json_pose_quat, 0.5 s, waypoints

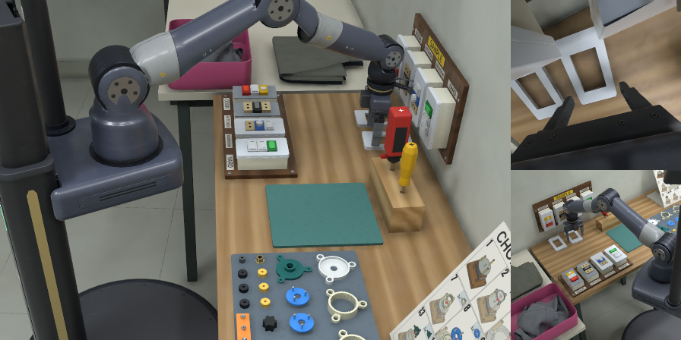R 690 -85 34, -1 1 -100, -49 -87 0, 87. Base. Camera -271 -1237 943, 38 72 -58, 89 -46 2
{"arm": {"position": [0.690, -0.085, 0.034], "rotation": [0.002, -0.968, 0.252, 0.004], "gripper": 0.087}, "base": [0.000, 0.000, 0.000]}

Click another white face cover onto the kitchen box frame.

{"arm": {"position": [0.690, -0.085, 0.016], "gripper": 0.065}}
